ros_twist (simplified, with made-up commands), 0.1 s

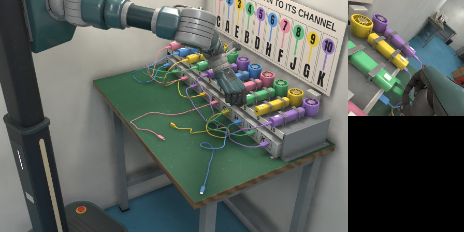R 422 -485 115, 4 -4 -100, -22 -97 3, 0, tips 17 39 107, 19 52 109, 6 46 63, -10 43 55, -22 42 51. Base. Camera -665 -1125 892, 64 54 -55, 65 -76 0

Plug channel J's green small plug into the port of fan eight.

twist: {linear: {x: -0.006, y: -0.005, z: -0.014}, angular: {x: 0.00, y: 0.00, z: 0.00}}
gripper: {position: 0.000}
thumb: {thumb_x: 0.000, thumb_y: 0.000, thumb_z: 0.000}
index: {index_x: 0.000, index_y: 0.000, index_z: 0.000}
middle: {middle_x: 0.000, middle_y: 0.000, middle_z: 0.000}
ring: {ring_x: 0.000, ring_y: 0.000, ring_z: 0.000}
little: {little_x: 0.000, little_y: 0.000, little_z: 0.000}
cmd_vel: {linear: {x: 0.000, y: 0.000}, angular: {z: 0.00}}
